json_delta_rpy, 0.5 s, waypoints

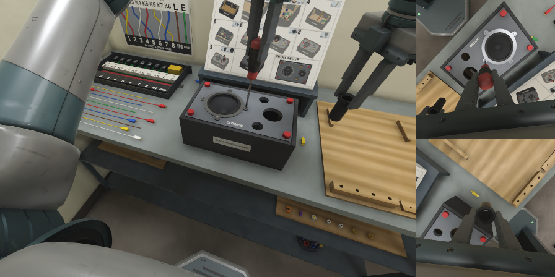R 595 -170 1036, 0 0 -100, -86 -51 0, 41. L 594 70 1109, 0 0 -100, 55 83 0, 28. Base. Camera 129 26 1322, 60 22 -77, 34 -94 0

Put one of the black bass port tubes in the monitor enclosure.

{"right": {"position": {"x": -0.6, "y": -0.1, "z": 0.2}, "grip": 0.24}, "left": {"position": {"x": -1.2, "y": 0.0, "z": 4.8}, "rotation": {"roll": 0.2, "pitch": 0.1, "yaw": 57.7}, "grip": 0.14}, "base": {"forward": -0.1, "left": -0.2, "turn_left": 0.0}}
